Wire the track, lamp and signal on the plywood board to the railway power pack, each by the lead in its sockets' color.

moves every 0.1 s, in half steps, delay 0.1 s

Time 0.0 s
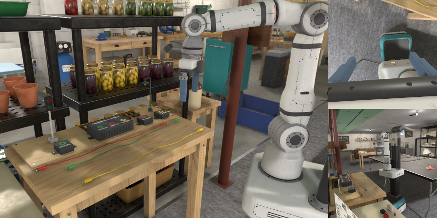C520 R524566472499600501541500591110e616500474

hold
B500500504
B500500513
B500500529
B500500547
R501500497 B500500564
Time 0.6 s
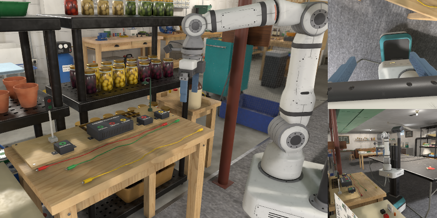C520 R524566467499600501537500593110e616500474

B500500579
R501500497 B501501591
B501501600
R499500498 B501501605
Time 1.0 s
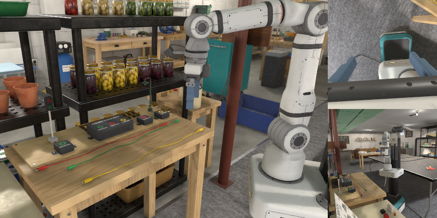C520 R526566452499600501524500597110e616500472

B501501609
B502503609
R497502497500498500500 B502503604
B500501592
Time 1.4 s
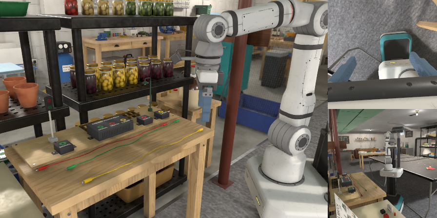C520 R531566428499600501502499600110e615500469

B500503578
R498500500 B500504564
B498502546
B499503529
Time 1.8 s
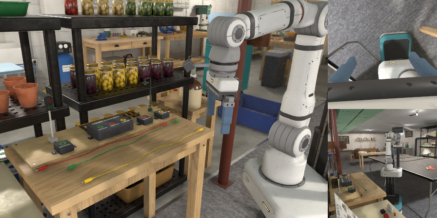C520 R539565414499600500484500599110e615500466

R498502500500502500500 B506504511
B516504495
B529503476
R494500500 B538501455
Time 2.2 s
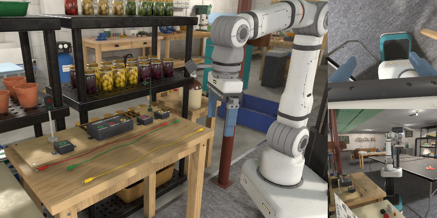C520 R534566410499600500482500598110e608500464

B543499439
R498500502 B543498431
B540497431
R500500502 B532496438
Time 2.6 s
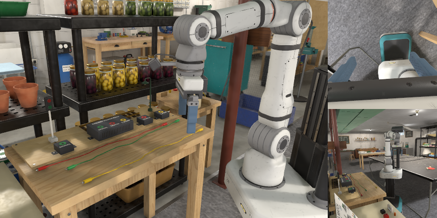C520 R514566415499600500490500600110e595500463

B522495450
hold
hold
R506498499
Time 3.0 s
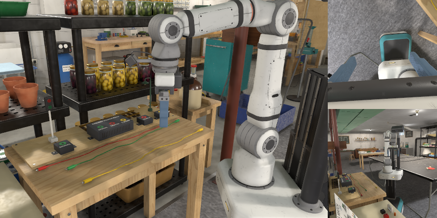C520 R502566422499600500499500600110e585500463

R502500498
R498502498
hold
hold
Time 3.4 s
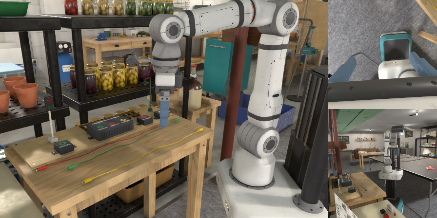C520 R502566422499600500500500600110e585500463

hold
hold
R487502508496508499460 B500500500
R472504517493518497460
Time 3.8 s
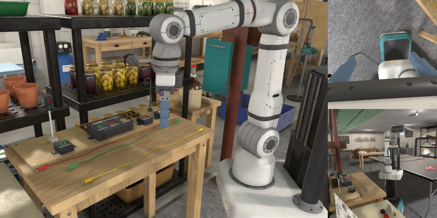C520 R501566423499600499501501600110e585500463

R455506525489526496460
R446508529487532494460
R443508533485534494460
R441510534485536494460
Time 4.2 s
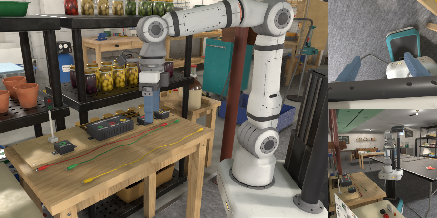C520 R493567428502600492520508598085e580501461

R441508534485536496460
R441508534487536496460
R439508534487536494460
R439510534485536494500
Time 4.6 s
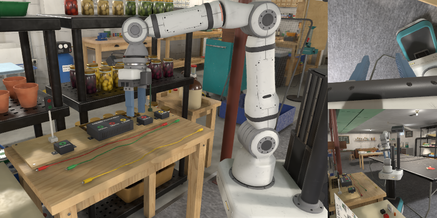C520 R479569435502598479547517586044e568502461

R439510534485536494500
R441508534485536496500
R441508534485536494500
R441508534485536494500
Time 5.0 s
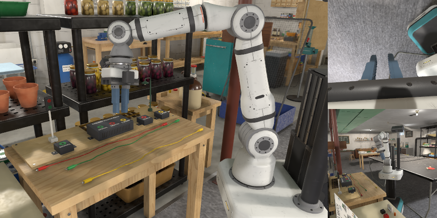C520 R468571442500595470566523571022e560504462

R441508534485536494500
R439508534485536496500
R439508536485536496500
R439508536487536494500
